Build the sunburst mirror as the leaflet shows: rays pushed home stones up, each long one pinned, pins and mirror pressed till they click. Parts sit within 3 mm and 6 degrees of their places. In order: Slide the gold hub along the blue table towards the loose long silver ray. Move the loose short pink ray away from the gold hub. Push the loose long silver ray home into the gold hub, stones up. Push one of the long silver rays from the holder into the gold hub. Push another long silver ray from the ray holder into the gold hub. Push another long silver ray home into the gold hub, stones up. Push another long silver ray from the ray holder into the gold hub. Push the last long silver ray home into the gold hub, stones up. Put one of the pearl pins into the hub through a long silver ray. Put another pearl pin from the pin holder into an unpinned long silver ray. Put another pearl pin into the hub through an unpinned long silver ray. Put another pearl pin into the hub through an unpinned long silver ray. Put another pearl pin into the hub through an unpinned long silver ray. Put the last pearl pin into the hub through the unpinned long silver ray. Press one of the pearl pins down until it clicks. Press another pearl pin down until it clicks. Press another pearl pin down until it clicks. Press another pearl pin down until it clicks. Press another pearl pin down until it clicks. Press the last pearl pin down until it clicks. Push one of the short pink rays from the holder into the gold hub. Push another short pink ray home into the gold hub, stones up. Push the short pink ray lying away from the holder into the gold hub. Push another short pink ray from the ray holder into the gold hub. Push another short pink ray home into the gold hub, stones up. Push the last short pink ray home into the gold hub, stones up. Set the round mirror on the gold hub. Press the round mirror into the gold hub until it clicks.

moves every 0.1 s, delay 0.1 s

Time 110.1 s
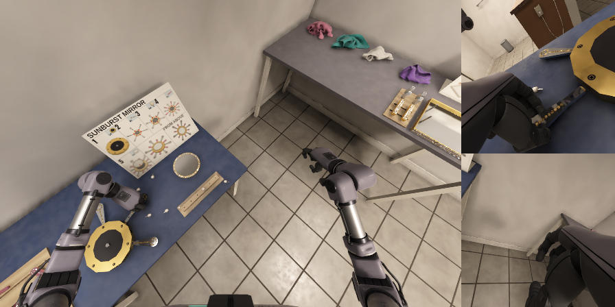C566 R589662311497599513474486596019t515523608i523570610m505543574r489540566l473538559e604639203 L390693266498600500414499551023t516473624i522436625m505434625r488458556l472460551e386628205 E500566

L500500500500500500500
hold
L499500498500499499500
L499500497500498499500
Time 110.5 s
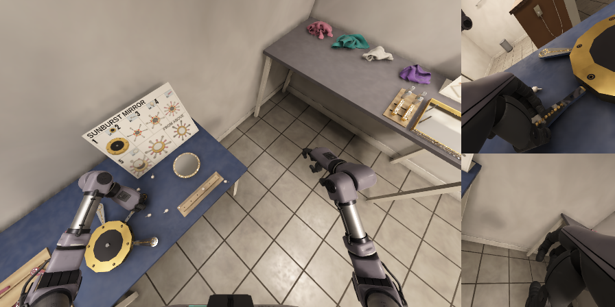C566 R589662311497599513474486596019t515523608i523570610m505543574r489540566l473538559e604639203 L390693266498600500414498552023t516473624i522436625m505434625r488458556l472460551e386628205 E500566

hold
hold
hold
L500500499
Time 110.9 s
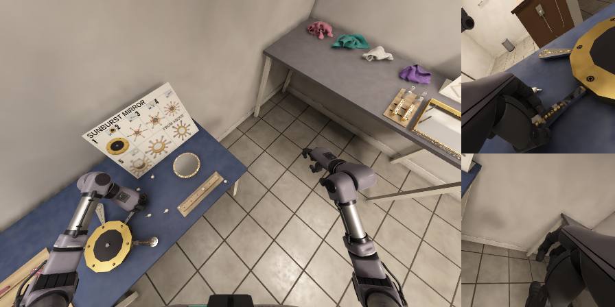C566 R589662311497599513474486596019t515523608i523570610m505543574r489540566l473538559e604639203 L390693266499600500414499550023t516473624i522436625m505434625r488458556l472460551e385627204 E500566

L499500498
L499500498
L499500498
L498500497
